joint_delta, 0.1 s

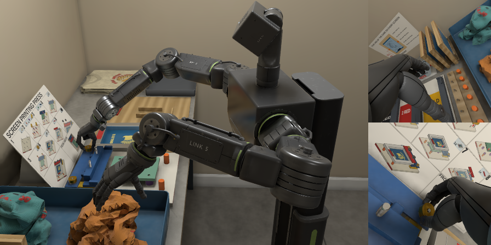R joints 92 56 -122 75 66 -32 54, 617 -418 77, 0 0 -100, 97 -23 0, 20, tips 10 23 104, 20 53 105, 5 57 105, -8 34 48, -18 34 44. L joints 143 65 -127 115 87 -67 49, 501 286 360, 0 0 -100, -100 0 0, 81, tips 13 10 103, 18 -89 104, 3 -90 105, -11 -90 102, -24 -88 86. Torso joints 790. Base. Camera 492 1042 962, -16 -86 -48, -98 19 -2

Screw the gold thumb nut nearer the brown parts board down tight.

R494484514513416405690485t507526490i498491497m500486495r500500500l500501499 L501500500501500499501500 B500500500
